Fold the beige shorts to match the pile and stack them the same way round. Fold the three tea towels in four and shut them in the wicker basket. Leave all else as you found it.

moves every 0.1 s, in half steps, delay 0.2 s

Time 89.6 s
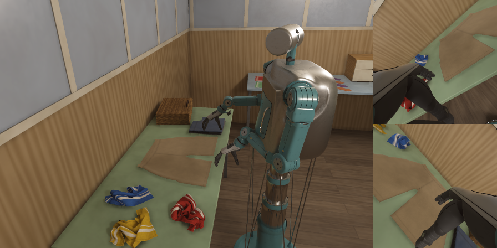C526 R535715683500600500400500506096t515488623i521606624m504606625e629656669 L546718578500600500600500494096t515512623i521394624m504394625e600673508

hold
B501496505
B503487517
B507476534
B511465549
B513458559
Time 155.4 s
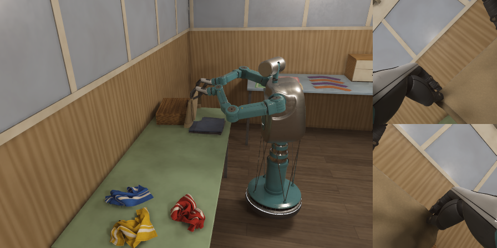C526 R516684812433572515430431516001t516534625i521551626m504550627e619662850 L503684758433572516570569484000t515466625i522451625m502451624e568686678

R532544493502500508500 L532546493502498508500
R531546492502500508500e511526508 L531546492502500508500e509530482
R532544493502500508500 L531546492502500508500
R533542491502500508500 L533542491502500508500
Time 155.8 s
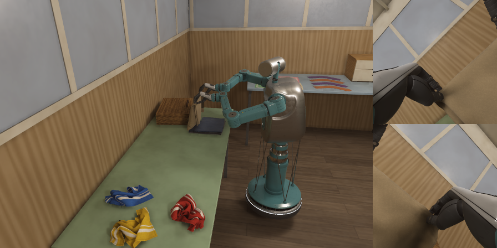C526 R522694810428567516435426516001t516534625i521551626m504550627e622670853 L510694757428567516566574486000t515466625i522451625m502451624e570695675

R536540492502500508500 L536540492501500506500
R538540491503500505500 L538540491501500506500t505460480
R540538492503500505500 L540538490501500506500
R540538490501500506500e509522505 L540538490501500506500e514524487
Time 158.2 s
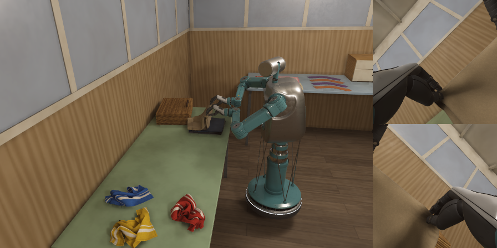C526 R545717805420557518444418513001t516534625i521551626m504550627e628687856 L532717752420558518556582487000t515466625i522451625m502451624e580713666

R540536490500502504500 L540538490500500504500e517522494
R540538490500502504500e501526493 L540538490502500504500e520524495
R540538490502500504500 L540538490502500504500e520522495
R540538490 L540538490
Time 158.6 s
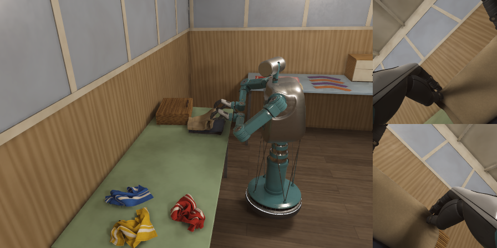C526 R554726803418554519447416512001t516534625i521551626m504550627e630694855 L542726750418554518553584488000t515466625i522451625m502451624e584718665

R540538490501500502500 L540538490499500503500
R538536491502500504500 L540538490499500503500
R538538491e524542495 L539538493
R538538491501500502500e535546494 L538538491501500502500
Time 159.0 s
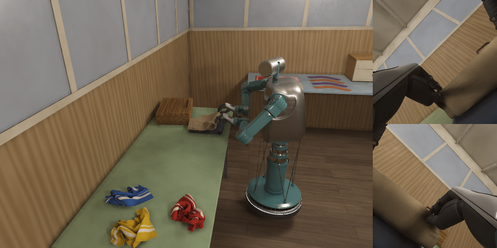C526 R563734801417552519449415512001t516534625i521551626m504550627e631699853 L550734748417552519551585488000t515466625i522451625m502451624e588723664

R539536493e534544493 L538536491502500504500
R532528493499500503500 L532528493
R522522496 L522522496
R512512497501500502500 L512512497
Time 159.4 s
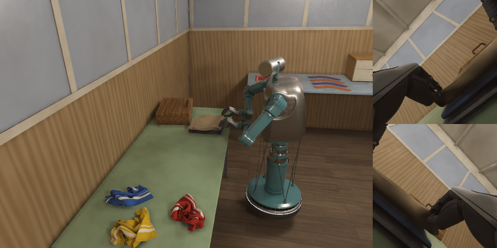C526 R571742799416551519450414511001t516534625i521551626m504550627e637708852 L559742746416550519549586489000t515466625i522451625m502451624e593728663

hold
hold
hold
hold
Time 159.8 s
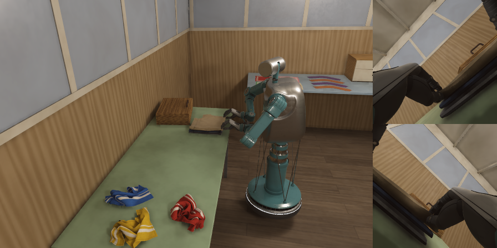C526 R574745799416550519451413511001t516534625i521551626m504550627e639711851 L562745745416550519549587489000t515466625i522451625m502451624e595730663

Rt505539480i497473486 Li496526485
Rt503528488i498483492m501493494 Lt503471488i497516492m503504497
R498500501t500508497i500502499m500507499 L498500501t501492497i499497499m502493500
Rt500495500i500512500m500514500 Lt500505500i499486501m501486501
Rt499493500i500516500m499514499 Lt499507500i499483500m500485500
Rt499491501i499514499m499512499 Lt499509501i499485499m500487501
Rt500495500i500507499m500504499 Lt500505500i500493499m501495500
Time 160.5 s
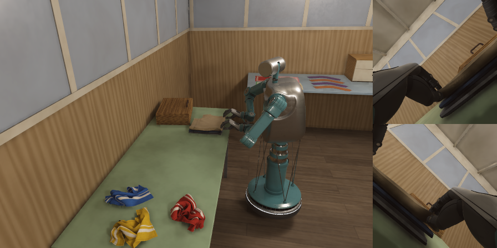C526 R574745799416550519451413511006t515535624i521555626m504557626e639711851 L561745745416550519549586489005t516464624i522445626m504444625e595730663

Ri500501500 Li500499500
Rt500501500i500498500m500498500 Li500502500m500502500
R498498501t500501500 L500498500t500499500
L498498501
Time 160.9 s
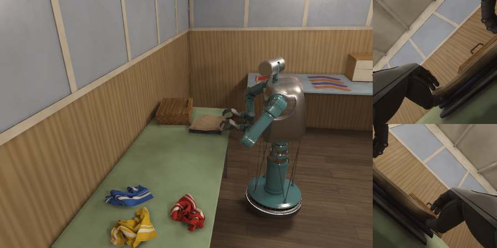C526 R574745799416550519451413511024t515528624i521567625m504567625e639711851 L561745745416550519549586489024t515472624i521433625m505433625e595730664

R498496501 L496498502i500501500
R498498501 L496498502
R496498502 L498496501
R496498502 L497496499
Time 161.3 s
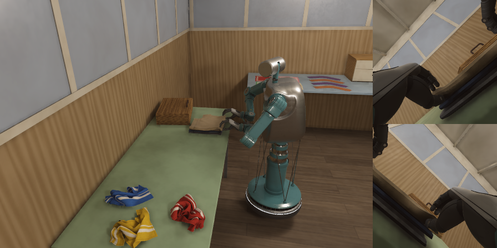C526 R573744799416550519451413511022t515528624i521566625m504566625e639711851 L561744746416550519549586489022t515471624i521434625m504435625e595729664

L497498499
R497498499
hold
hold
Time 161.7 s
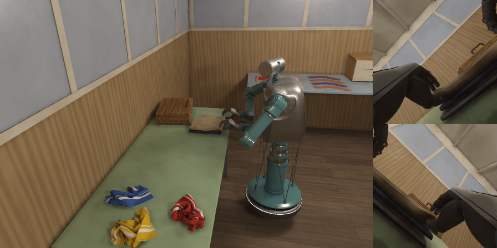C526 R573744799416550519451413511022t515528624i521566625m504566625e639710852 L561744745416550519549586489022t515471624i521435625m504435625e595729663

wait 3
L501500502
hold
hold
R502500499499500498500
R508498498497500495500 L505498497497500495500e496494500
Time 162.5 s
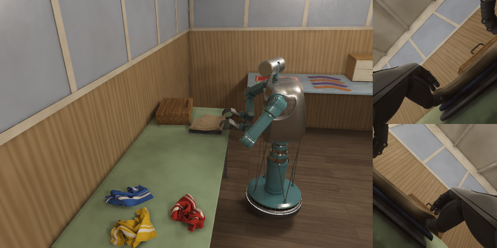C526 R572744799416550519451413511022t515528624i521566625m504566625e638710852 L561744746416550519549586489022t515471624i521435625m504435625e595729664

R515498495497500490500 L513496494496500487500
R524496491497500484500 L523494491496500478500
R527494487495500480500 L525494488494500469500
R522488485496500482500 L520488486493500468500
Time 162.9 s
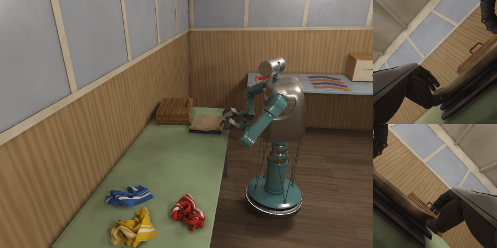C526 R574744798418553519448415512022t515528624i521566625m504566625e639710852 L562743745418554518553584487022t515471624i521435625m504435625e594728663

R513482485498500486500 L511480486492500469500
R502474486497500490500 L500472487492500469500e501500493
R493470486497500493500 L489464486492500469500e496496495
R475466494497500488500 L473462482492500469500e481482493
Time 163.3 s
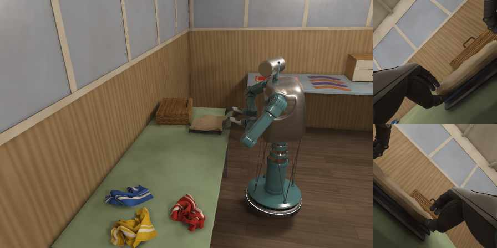C526 R579742795425564517438423514022t515528624i521566625m504566625e640709853 L567742742432572515570569484022t515471624i521435625m504435625e595728661

R459464506497500484500 L458460478492500470500e471468490
R447466519496500478500 L448460474492500470500e468462484
R440468529494500474500 L441460473493500472500e467460482
R436466533493500472500 L438462472494500474500e465452482
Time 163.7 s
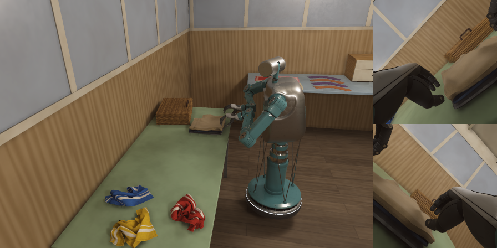C526 R574735794431571516431429516022t515528624i521566625m504566625e636704854 L562734738451586511584550480022t515471624i521435625m504435625e591725659

R435466536493500472500 L440464471495500476500e466448481
R440462537492500475500 L448466474497498479500e474454483
R446458539494500478500 L457470476497500484500e481466489
R450456544495500480500 L466472481497500488500e487474491
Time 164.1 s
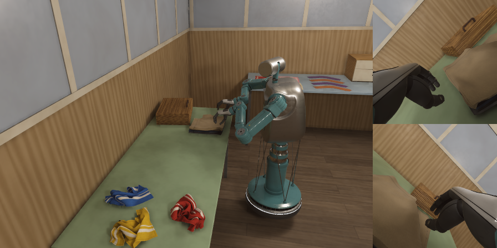C526 R562728801447584513418445518022t515528624i521566625m504566625e634692858 L550726732469595507592532478022t515471624i521435625m504435625e584715655

R453456545495500480500 L471476481497500490500
R455454544495500480500 L473476482498500492500
R455454546495500480500 L476478483498500492500
R454454547495500480500 L476478483499500494500
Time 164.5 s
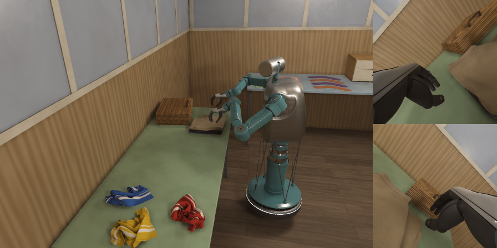C526 R551719809460591509411459520022t515528624i521566625m504566625e634681860 L543720727479598505595522478022t515471624i521435625m504435625e581709653

R454454547496500482500e483460493 L476478483499500494500
R455454544496500482500 L474476483497500493500
R455454544496500482500 L474476483497500493500
R455456546496500482500 L476478483499500494500
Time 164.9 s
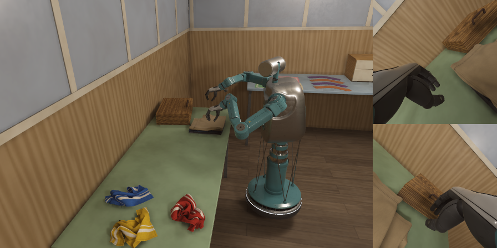C526 R543711818472596506407472521022t515528624i521566625m504566625e632673860 L538716724483599504596517478022t515471624i521435625m504435625e579705651

R456458543497500484500 L476480483499500494500
R464464535498500486500 L480482485499500494500
R475474526497500490500 L487486491
R487486515 L493492495499500498500
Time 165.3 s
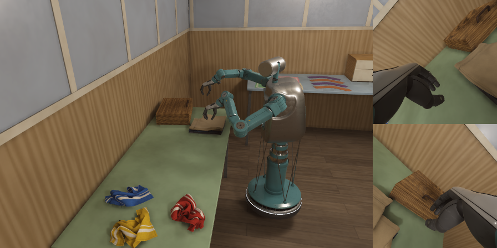C526 R532700828487599503403487522022t515528624i521566625m504566625e626667856 L533711720489599502597511477022t515471624i521435625m504435625e578701651

hold
R500500500
hold
hold
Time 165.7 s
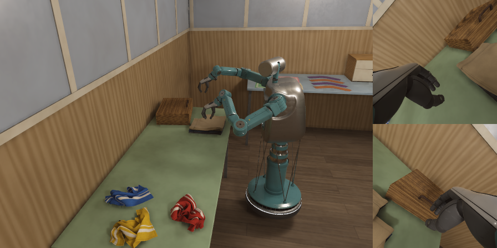C526 R529696832491600501403491522022t515528624i521566625m504566625e623665854 L531709718491600502597509477022t515471624i521435625m504435625e577699651

hold
Rt504502500i500504501m500501501
Rt527513497i502524501m500514504
Rt546532485i504554491m500538504
Rt547550469i504561481m500567491
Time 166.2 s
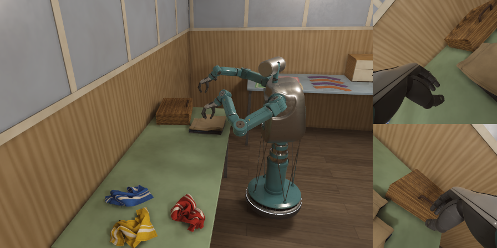C526 R529697832491600502403491522022t516528624i521566625m504566625e623665854 L531709718491600502597509477022t515471624i521435625m504435625e577699651

Rt524558457i504553472m501568478
Rt499549460i502530478m501546478
Rt488531474
Rt495510490i501503497m500504497
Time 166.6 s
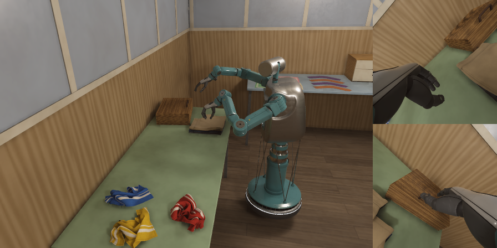C526 R529697832491600502403491522040t570573598i525628611m504628622e623665854 L531709718491600502597509477022t515471624i521435625m504435625e577699651

Rt496498504i501492507m500475515
Rt492489514i502485513m500420512
Rt483483518i502473520m501396473
Rt476481515i502478514m501422445
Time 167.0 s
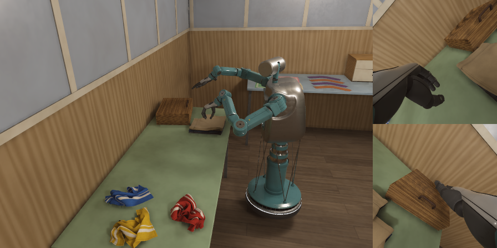C526 R529697832491600502403491522025t561601575i527640600m504643612e623665854 L531709718491600502597509477022t515471624i521435625m504435625e577699651

Rt480487508m501467443
Rt489492503i500492504
Rm500500490
hold
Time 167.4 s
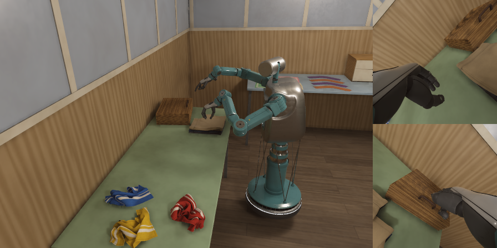C526 R529697832491600502403491522000t537582594i529614619m505540574e623665854 L531709718491600502597509477022t515471624i521435625m504435625e577699651

R504506503497500499500
R514516506491500500500t500499500i500499500
R526530512481500502500t499499500
R538542519472500502500
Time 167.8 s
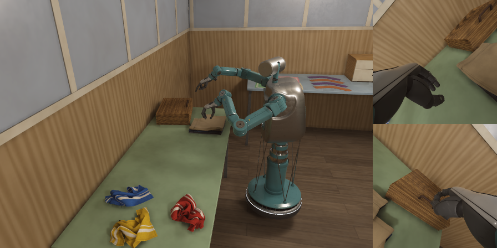C526 R529697832491600501403491522000t534579595i529610621m505540564e623665854 L531709718491600502597509477022t515471624i521435625m504435625e577699651

R544550523468498502500
R546552522466498503500
R547554520466498503500
R547554520466498503500e565522524
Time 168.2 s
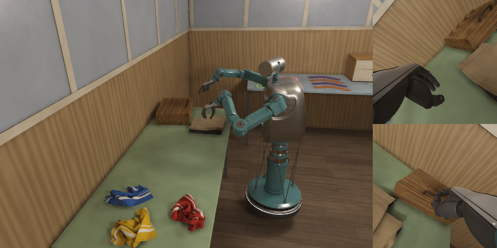C526 R536705835490598483403494523000t533578595i529610621m505540564e633671861 L531709718491600502597509477022t515471624i521435625m504435625e577699651

R545554520466498503500
R545554520466500503500
R543556515466500503500
R542556509467498505500
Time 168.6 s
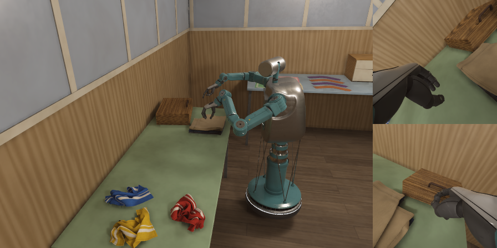C526 R546716838488591459403498523000t533578595i529610621m505540564e647677866 L531709718491600502597509477022t515471624i521435625m504435625e577699651

R540562501469498504500
R540568487469500506500
R539574475469500506500
R535576467468500507500
